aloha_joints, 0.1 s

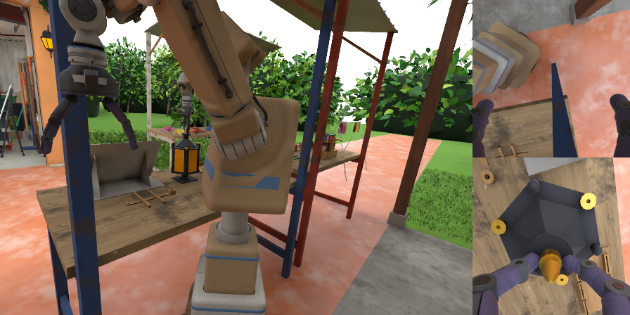R joints -27 132 -2 63 -75 47 143, 309 -649 316, 0 -2 -100, 45 -89 2, 26, tips 0 -22 146, 0 21 146. L joints 155 34 -121 111 -84 50 9, 316 283 406, 0 0 -100, 82 57 0, 126, tips 0 75 146, 0 -74 147. Torso joints 541. Base. Camera 47 732 515, -4 -97 -24, -100 2 9
[2.710, 0.595, -2.113, 1.929, -1.465, 0.881, 0.161, 1.00, 0.000, 0.075, 0.146, 0.000, -0.074, 0.147, -0.470, 2.296, -0.036, 1.092, -1.316, 0.820, 2.490, 0.21, 0.000, -0.022, 0.146, 0.000, 0.021, 0.146, 0.541, 0.000, 0.000, 0.000]

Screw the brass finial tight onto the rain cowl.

[2.710, 0.597, -2.114, 1.930, -1.465, 0.881, 0.161, 1.00, 0.000, 0.075, 0.146, 0.000, -0.074, 0.147, -0.452, 2.292, -0.042, 1.105, -1.310, 0.813, 2.463, 0.21, 0.000, -0.022, 0.146, 0.000, 0.021, 0.146, 0.541, 0.000, 0.000, 0.000]
